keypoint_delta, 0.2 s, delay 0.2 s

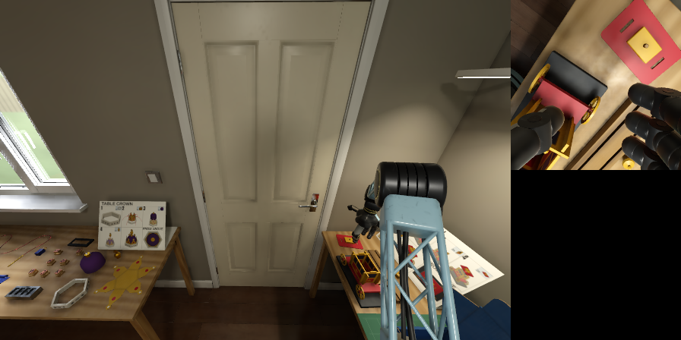R 578 762 660, 2 100 1, 83 -2 56, 61, tips 0 -44 176, 30 40 178, 0 40 178, -30 40 178. Base. Camera 940, 0 47 88, 100 0 0

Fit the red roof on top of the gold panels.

R516529544521501492475501515t500507499i500496499m500495499r500495499 B500500500
